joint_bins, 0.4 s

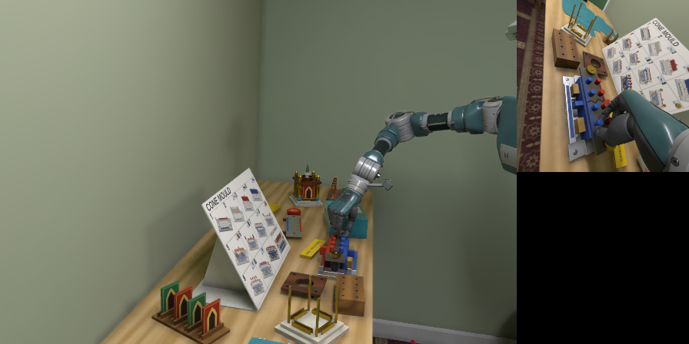R joints 73 48 -99 101 -127 38 -146, 548 -93 81, 0 0 -100, 81 58 0, 2, tips 15 34 124, 16 59 125, 6 44 67, -10 40 59, -21 39 54. Torso joints 761. Base. Camera 878 1292 617, -4 -97 -24, -100 3 3

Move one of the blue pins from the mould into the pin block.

135 130 130 134 134 134 126 0 129 128 128 128 128 128 128 129 127 128 129 127 127 129 127 128 128 128 128
